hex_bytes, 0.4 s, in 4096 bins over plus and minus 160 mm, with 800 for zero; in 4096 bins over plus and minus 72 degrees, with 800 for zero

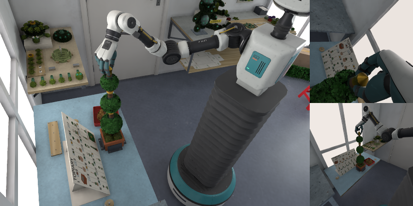R -138 631 804, 0 100 0, -41 0 -91, 17, tips 14 31 124, 23 64 125, 6 63 124, -10 40 63, -21 39 57. Base. Camera 1197, 8 71 70, 99 -11 0

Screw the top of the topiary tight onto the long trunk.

8078018067FF7FDD2EFA17F67DF8198078018028008008008038027C58038017DE800800800
